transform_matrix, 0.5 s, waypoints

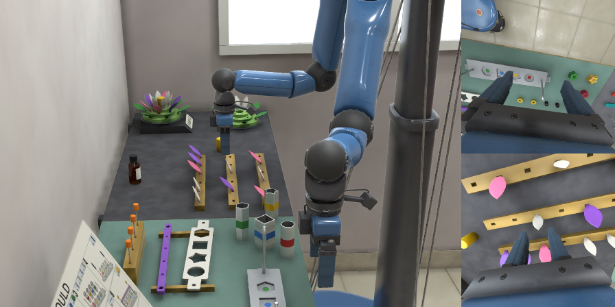R 430 -125 928, 0 -1 -100, 1 100 -1, 38. L 255 699 1028, 0 0 -100, 0 100 0, 94. Base. Camera 446 1746 1729, -2 -92 -40, -100 2 -1
right matrix: -1.000 0.012 -0.004 0.430 0.012 1.000 -0.014 -0.125 0.004 -0.014 -1.000 0.928; gripper: 0.038
left matrix: -1.000 0.000 -0.001 0.255 0.000 1.000 0.000 0.699 0.001 0.000 -1.000 1.028; gripper: 0.094
base: 0.000 0.000 0.000

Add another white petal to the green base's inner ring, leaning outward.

right matrix: -1.000 -0.008 -0.001 0.430 -0.008 1.000 0.000 -0.125 0.001 0.000 -1.000 0.871
left matrix: -1.000 0.000 0.000 0.255 0.000 1.000 0.000 0.699 0.000 0.000 -1.000 1.029
